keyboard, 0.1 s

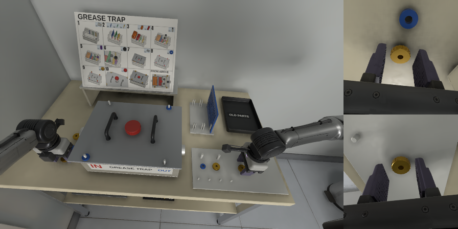R 317 576 257, 0 100 0, 4 0 100, 44. L -391 591 284, 0 100 0, 100 0 -4, 44. Base. Camera 615, 4 75 66, 100 -6 0

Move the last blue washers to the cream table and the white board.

R> r25 x8 L> r17
